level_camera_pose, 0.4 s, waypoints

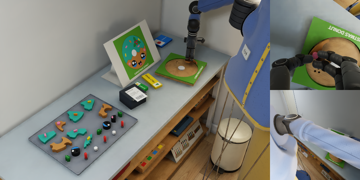R 384 1223 1873, 0 100 0, -18 0 -98, 3, tips 0 -16 159, 15 16 161, -15 3 157. Camera 1276, 1 63 78, 100 -1 0
R596806718500600500482500402003t500500500i500500500m500500500

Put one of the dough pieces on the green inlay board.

R595806718500600500482500402000t500506496i500488494
